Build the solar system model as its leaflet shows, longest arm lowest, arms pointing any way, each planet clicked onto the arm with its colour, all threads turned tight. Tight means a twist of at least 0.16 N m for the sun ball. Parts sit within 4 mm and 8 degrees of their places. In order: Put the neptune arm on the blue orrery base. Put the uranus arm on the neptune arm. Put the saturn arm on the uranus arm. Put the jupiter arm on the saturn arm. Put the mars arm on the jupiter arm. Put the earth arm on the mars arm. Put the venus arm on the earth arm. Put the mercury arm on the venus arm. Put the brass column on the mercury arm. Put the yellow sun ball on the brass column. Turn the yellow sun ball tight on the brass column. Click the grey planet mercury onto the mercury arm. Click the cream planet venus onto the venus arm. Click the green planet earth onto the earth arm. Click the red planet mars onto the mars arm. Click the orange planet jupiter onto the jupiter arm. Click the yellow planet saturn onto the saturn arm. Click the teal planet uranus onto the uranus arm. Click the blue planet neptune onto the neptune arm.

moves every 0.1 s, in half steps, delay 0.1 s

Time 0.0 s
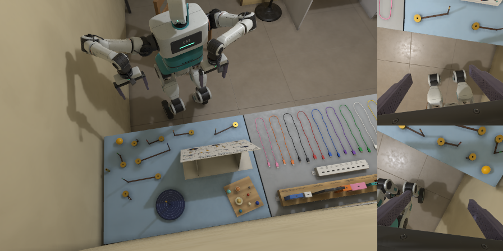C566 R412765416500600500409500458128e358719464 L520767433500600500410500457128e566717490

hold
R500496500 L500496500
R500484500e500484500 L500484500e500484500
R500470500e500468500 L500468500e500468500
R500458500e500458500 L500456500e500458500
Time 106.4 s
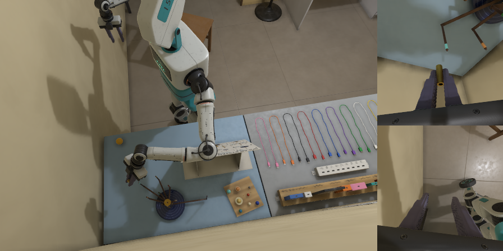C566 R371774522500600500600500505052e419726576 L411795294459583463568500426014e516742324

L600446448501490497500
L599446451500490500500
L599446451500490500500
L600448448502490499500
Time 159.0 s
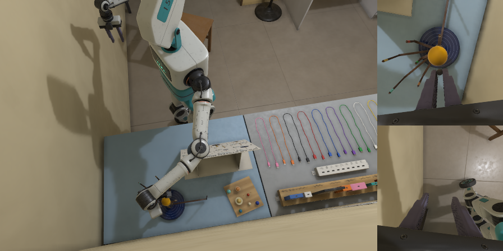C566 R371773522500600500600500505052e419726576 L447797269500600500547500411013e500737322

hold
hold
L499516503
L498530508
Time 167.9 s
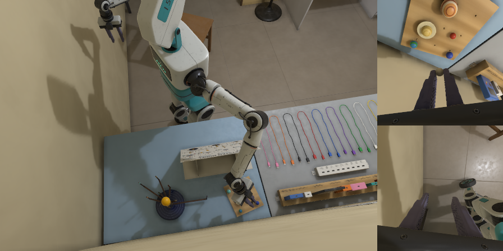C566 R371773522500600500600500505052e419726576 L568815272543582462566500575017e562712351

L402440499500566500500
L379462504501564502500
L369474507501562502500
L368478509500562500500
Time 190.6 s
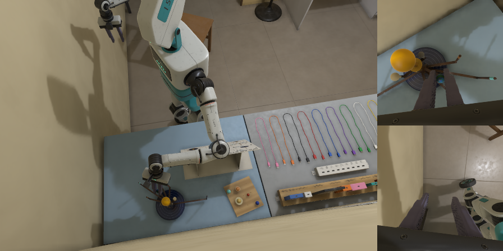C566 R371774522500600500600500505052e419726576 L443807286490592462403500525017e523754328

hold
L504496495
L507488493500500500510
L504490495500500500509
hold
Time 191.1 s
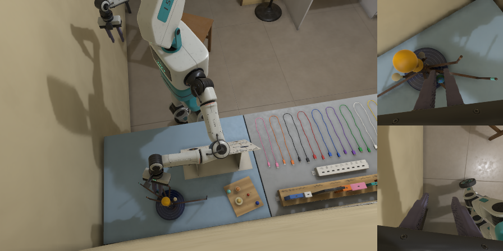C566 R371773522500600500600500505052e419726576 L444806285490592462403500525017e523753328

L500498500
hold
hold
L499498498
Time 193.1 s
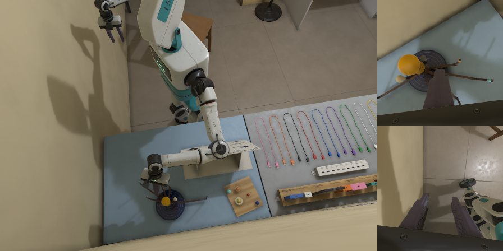C566 R371773522500600500600500505052e419726576 L443803284490592462403500525000e522753327

L498516501
L498518501
L498514501
L503508501
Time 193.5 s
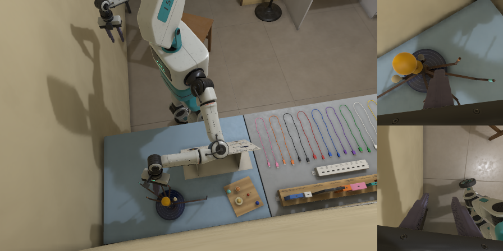C566 R371774522500600500600500505052e419726576 L442805285490592462403499525000e522754328

L503494498
L505480497
L506476494
L506480494500500500526
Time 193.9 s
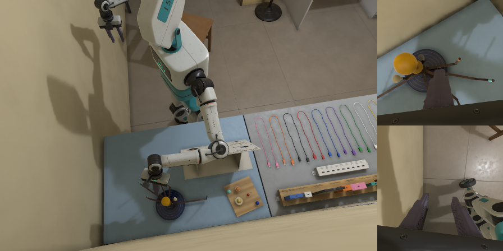C566 R371773522500600500600500505052e419726576 L443803284490592462403500525000e522753327

L504490495
hold
hold
hold
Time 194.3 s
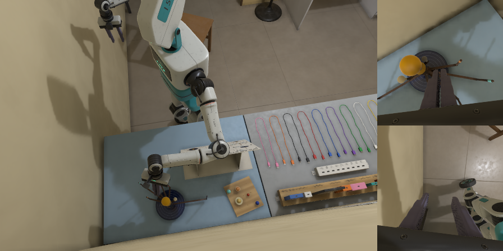C566 R371773522500600500600500505052e419726576 L444801284490592462403500525025e522752327

hold
L500502500
L500514504
L501526509
L502522506
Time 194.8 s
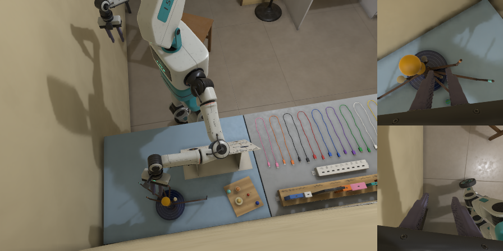C566 R371773522500600500600500505052e419726576 L444803284490592462403500525026e523753327

L501510502e498512504
Le497508502
hold
hold
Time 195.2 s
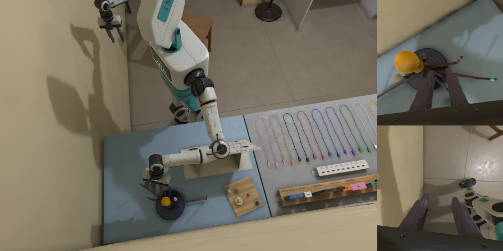C566 R371773522500600500600500505052e419726576 L444805285490592462403500525026e523754328

L500500500500500500474
hold
hold
hold
hold
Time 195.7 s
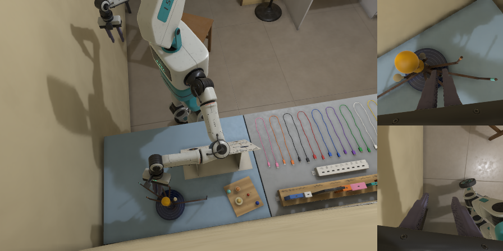C566 R371774522500600500600500505052e419726576 L444805285490592462403500525000e523754328

hold
hold
L500496500
L502490499
hold
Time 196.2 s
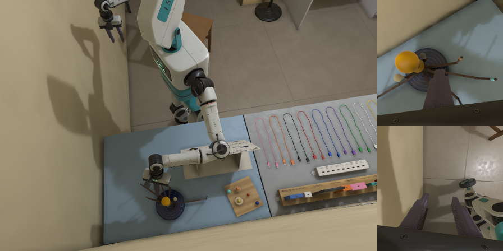C566 R371774522500600500600500505052e419726576 L444804285490592462403500525000e523754328

hold
hold
L502472506504480500528
L504450514511460498500
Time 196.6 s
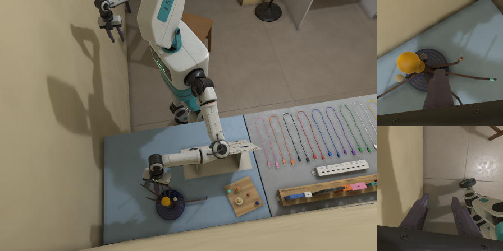C566 R371773522500600500600500505052e419726576 L444802285492593463402499519000e521754327

L505458523513440499500
L505478535517426501500e443490489
L506488543519418504500e461470487
L506488546519416507500e478464488
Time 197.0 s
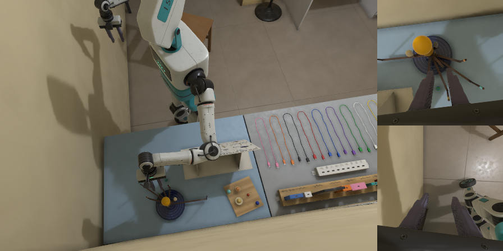C566 R371773522500600500600500505052e419726576 L446795292508597476406499466028e510752325

L504490547517416508500e491462489
L501492547515416512500e506460491
L499494546512416516500e523464495
L499496546512416519500e532474498
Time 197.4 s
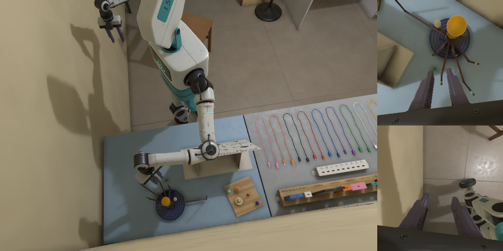C566 R371773522500600500600500505052e419726576 L446793303510599493445499416028e511743323

L496498545508416521500
L495502541506416520500
L494506539503416519500
L495508537498416520500
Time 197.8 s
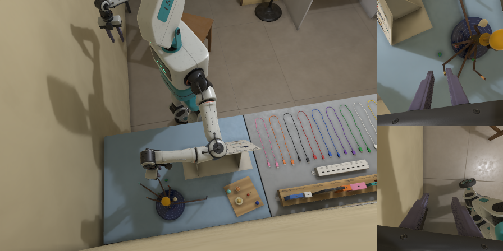C566 R371773522500600500600500505052e419726576 L445794312496600499507499400028e520741324

L497510535496416519500
L497512533493416519500
L498516530489416516500
L499520529488416515500
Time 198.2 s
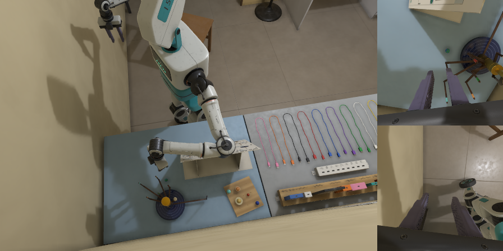C566 R371773522500600500600500505052e419726576 L445796320486598486566499425028e528740326

L502520525485416514500
L504520521483416511500
L505522516483416506500
L508530509482420502500
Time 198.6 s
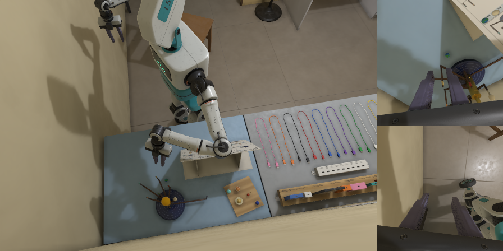C566 R371773522500600500600500505052e419726576 L445801324493594467598500479028e521746325

L509554499487442501500e452540502
L507580486491468501500e484528505
L508598464496486500500
L508602450
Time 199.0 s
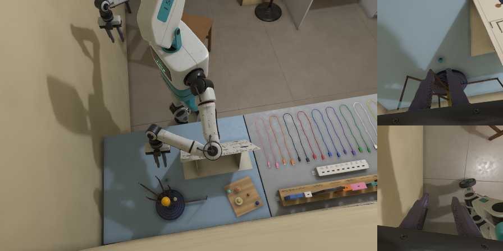C566 R371774522500600500600500505052e419726576 L447818321504591459600500510028e516754326

L507588451
L504564462
L502534480
hold
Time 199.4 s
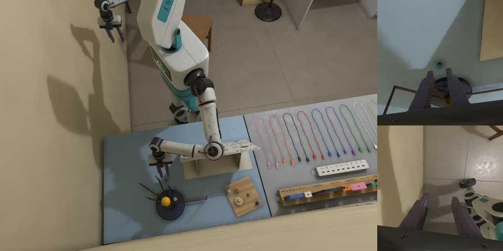C566 R371773522500600500600500505052e419726576 L448832313504591459600499510028e518757328

hold
hold
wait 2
L501520490502500499500
L503538482503500501500
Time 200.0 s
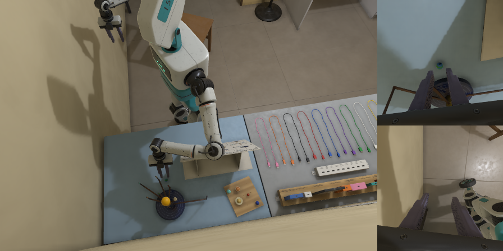C566 R371773522500600500600500505052e419726576 L448833313504591459600500509028e518757328

L503544482503500501500
L501538483
L500530488
L500522493
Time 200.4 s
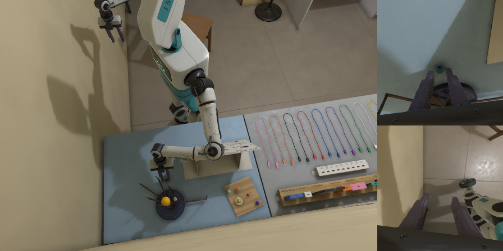C566 R371773522500600500600500505052e419726576 L448842308504592461600500509028e517760329

hold
L501502497
hold
L500500500500500500472
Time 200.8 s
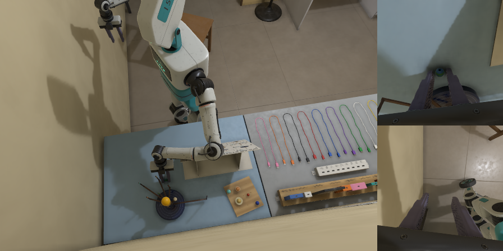C566 R371773522500600500600500505052e419726576 L448844308504592461600500509028e517760329

hold
hold
hold
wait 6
L499470510
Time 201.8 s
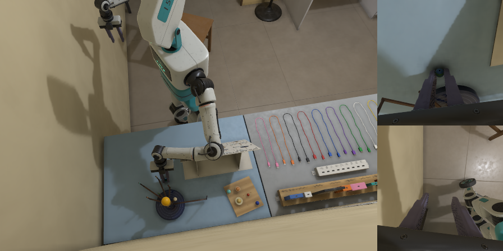C566 R371773522500600500600500505052e419726576 L448844308504592461600500509018e517760329

L496438519
L489412528500506500500
L482398535502510499500
L473394543502514499500
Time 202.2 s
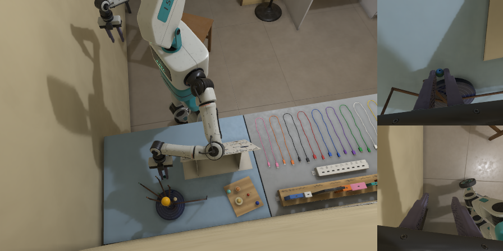C566 R371773522500600500600500505052e419726576 L447829313502592461600500506018e518755327

L465398553502516499500e465482489
L455416574502516499500
L448438593502516499500e420506497
L442460603499516498500e402492496
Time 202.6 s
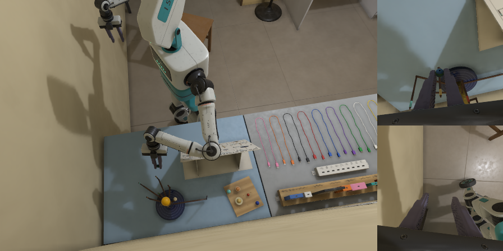C566 R371773522500600500600500505052e419726576 L438808327497592461600500494018e507754325

L441478609499516498500e390476499
L443502608497516499500e388472507
L445528599492518503500e389472519
L455560574474518507500e392500536
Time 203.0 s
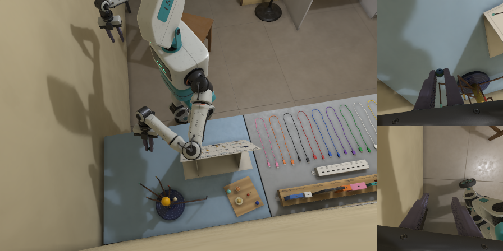C566 R371773522500600500600500505052e419726576 L426806350493591459598499482018e482748327

L465586549457520511500e397530551
L472602534452520514500e398530563
L477606524456518516500e399524576
L484596515465516513500e428536572
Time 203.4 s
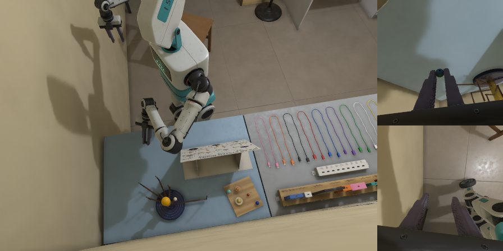C566 R371773522500600500600500505052e419726576 L418825361478572434595500468018e458754342

L490582511475512509500e462552560
L495562508487506506500
L499540503
L501520502
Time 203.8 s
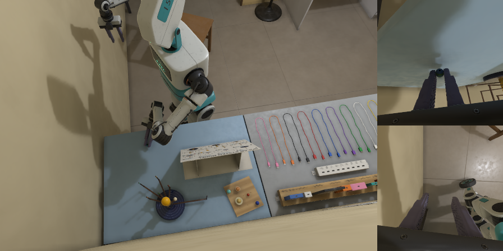C566 R371773522500600500600500505052e419726576 L415841363469558425592500462018e453763352

L503508501502502499510
hold
L500500500500500500500
hold
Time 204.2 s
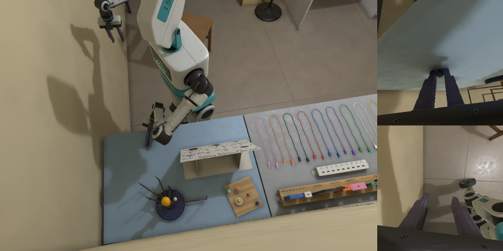C566 R371774522500600500600500505052e419726576 L416843363468559426592500461028e453763351

hold
hold
hold
hold
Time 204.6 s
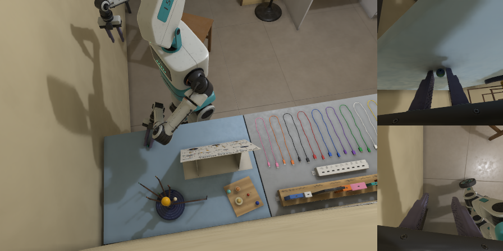C566 R371773522500600500600500505052e419726576 L416843363469559426592500461028e453764352

hold
L500490500
L500482500502500499500
L501484497511500495500
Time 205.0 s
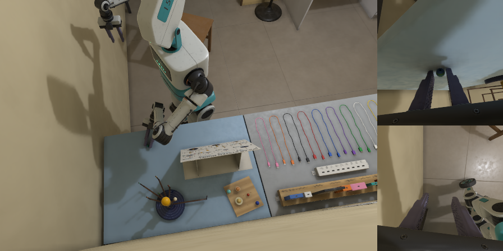C566 R371773522500600500600500505052e419726576 L416841363469559426592500461028e453762351

L502488499524500489500
L500492500535502485500
L501500502546502480500
L501504502553502476500
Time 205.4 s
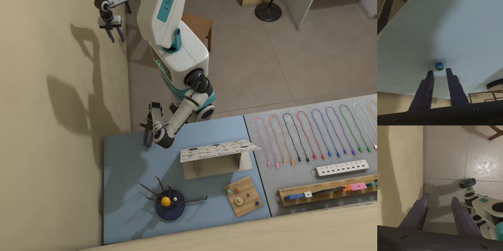C566 R371774522500600500600500505052e419726576 L416839363475576440592500460028e461753339

L502504503559504474500e566448444
L503502505563504472500
L503500505564502471500
L503502505564502471500
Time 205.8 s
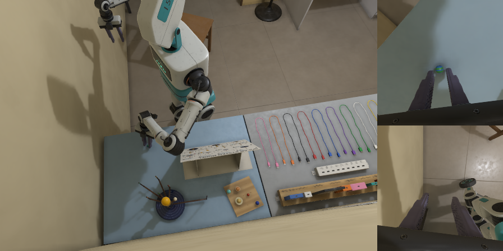C566 R371773522500600500600500505052e419726576 L417840364493598481591498458028e474744329

L500500504564504471500
L502500506563504472500
L503500508558502472500
L504502507552502477500
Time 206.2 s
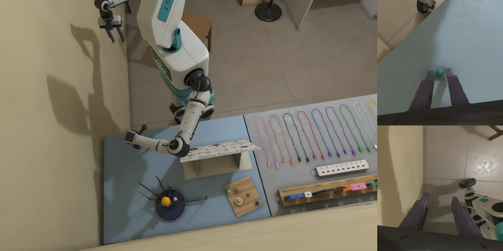C566 R371773522500600500600500505052e419726576 L417840364515595528590499456028e474749331

L503504505542502480500
L502510503529502486500
L501514502518502491500
L500514500
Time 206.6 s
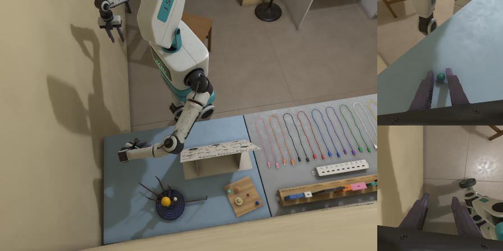C566 R371773522500600500600500505052e419726576 L417841365527580553589500454028e466757338

L500512500502500499500
L500508500
hold
hold
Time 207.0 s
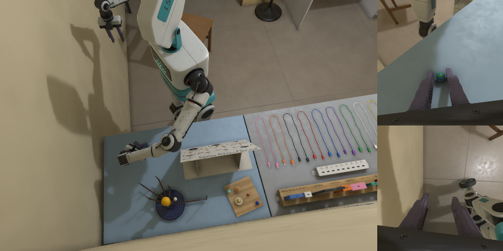C566 R371773522500600500600500505052e419726576 L417843366529578555589500454028e465758339

hold
hold
L501500497500500500472
hold
hold
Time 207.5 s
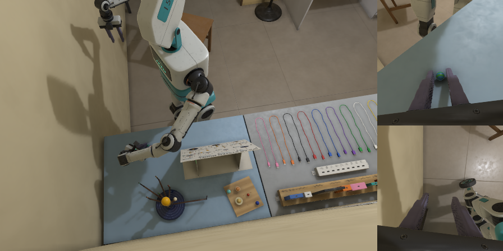C566 R371774522500600500600500505052e419726576 L417844365529578555589500454028e465758339

hold
hold
hold
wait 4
L502466496497498502500
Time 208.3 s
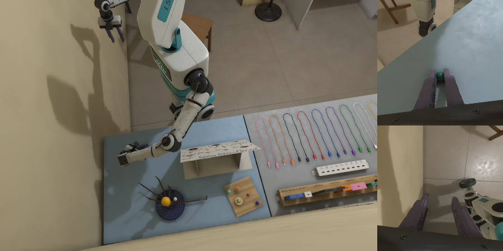C566 R371773522500600500600500505052e419726576 L417844365529578555589500454018e465758339

L506434484490496506500
L518422450479492511500
L532426420468488513500
L537430403465486515500
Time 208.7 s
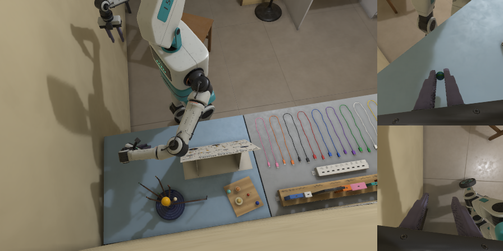C566 R371774522500600500600500505052e419726576 L421828355519589542592500460018e480745327

L541430400464486514500
L542430399463486512500
L542430399460486511500
L541430398460486511500
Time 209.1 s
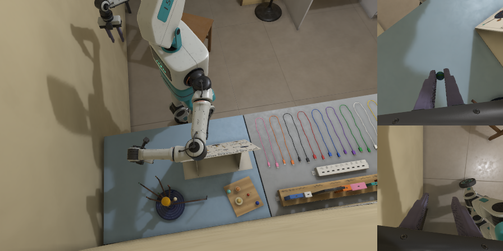C566 R371774522500600500600500505052e419726576 L430812332504599516596500471018e501733322

L543428397460486509500
L543426397459486507500
L543430397459486507500
L542448395457484506500e549484509
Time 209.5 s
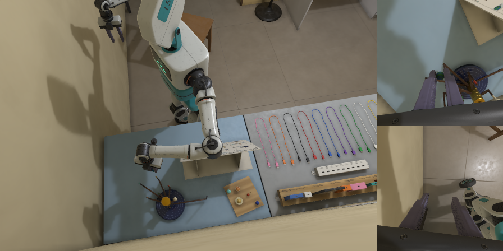C566 R371774522500600500600500505052e419726576 L440796309497599485598500481018e517728323

L536470396454484506500
L519508422462488503500
L505540452473492503500
L498534478485496502500
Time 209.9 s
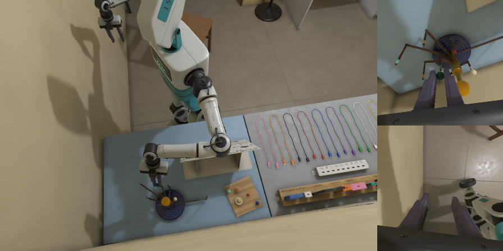C566 R371773522500600500600500505052e419726576 L445797292496591458600500491018e522728324

hold
hold
hold
L499510479
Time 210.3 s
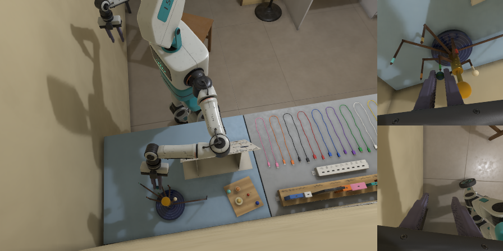C566 R371773522500600500600500505052e419726576 L444798291496590456600500491018e522729324

L497520462
L497528473
L499530491
L500526500
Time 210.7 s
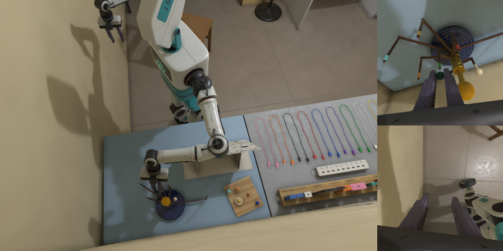C566 R371773522500600500600500505052e419726576 L444803286496590456600500491018e520730323

L500520500499500498500
L498516504497500495500
L496514505493500493500
L498510504494500494500
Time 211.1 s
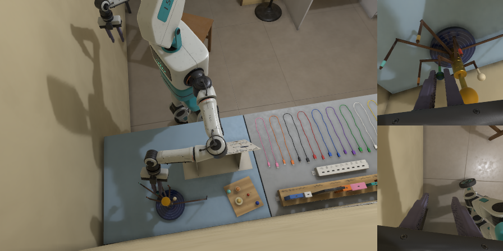C566 R371774522500600500600500505052e419726576 L443807286499588453600497491018e517731323

hold
L501508502502500499500
hold
hold
L501516502
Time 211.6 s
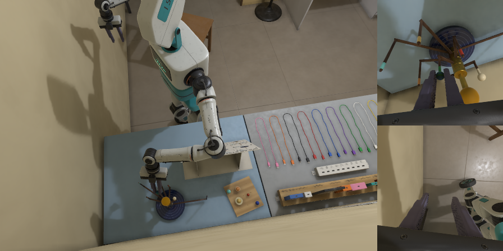C566 R371774522500600500600500505052e419726576 L443807286500587452600496492018e517731323

L501522502501500497500
L501524502
hold
L504512502
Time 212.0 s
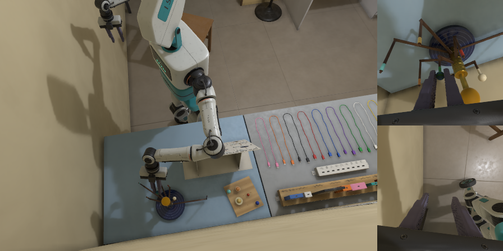C566 R371774523500600500600500505052e419726576 L443807286500587450600495492018e515732323

L506502501507500500500
L506498498510500505500
L507494496510500508500
L505490497506500506500
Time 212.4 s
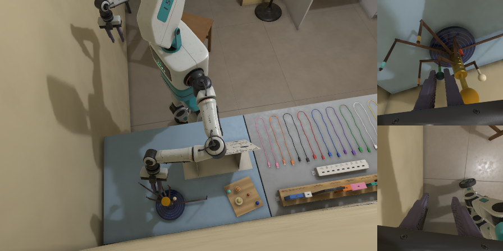C566 R371774522500600500600500505052e419726576 L444806286497589455600499491018e519731323

L502490499
L500492500
L500494500
hold
